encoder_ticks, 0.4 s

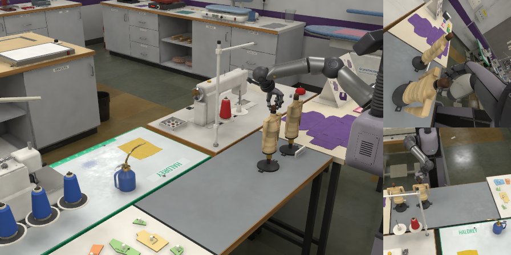R joints 127 6 40 63 124 106 -35, 535 -120 1076, 0 0 -100, -38 -92 0, 21, tips 12 22 104, 20 56 105, 4 56 105, -8 36 47. Torso joints 778. Base. Camera -314 1421 1795, 59 -68 -43, -75 -66 0
3492,2114,2504,2769,3455,3258,1651,21,12,22,104,20,56,105,4,56,105,-8,36,47,778,0,0,2048

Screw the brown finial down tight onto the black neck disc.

3626,2255,2533,3110,3216,2980,1318,35,12,16,104,20,63,105,4,63,105,-8,35,51,779,0,0,2048
